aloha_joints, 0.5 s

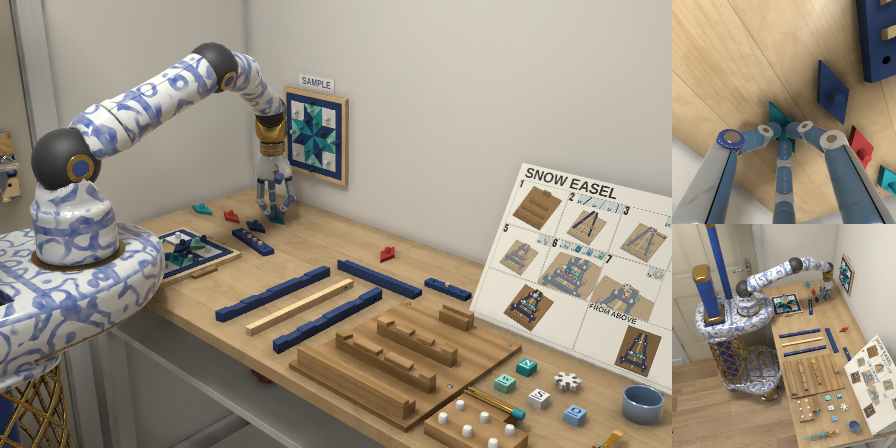R joints 3 65 31 67 -34 57 -86, 639 129 24, 1 0 -100, -44 90 -1, 8, tips 0 -13 146, 10 5 146, -11 7 146. Torso joints 549. Base. Camera -521 -1190 696, 67 64 -37, 69 -72 0
[0.057, 1.129, 0.535, 1.162, -0.590, 0.990, -1.493, 0.06, 0.000, -0.013, 0.146, 0.010, 0.005, 0.146, -0.011, 0.007, 0.146, 0.549, 0.000, 0.000, 0.000]

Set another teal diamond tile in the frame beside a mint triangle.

[0.072, 1.045, 0.553, 1.210, -0.566, 1.027, -1.486, 0.00, 0.000, -0.007, 0.144, 0.006, 0.003, 0.144, -0.005, 0.003, 0.143, 0.550, 0.000, 0.000, 0.000]
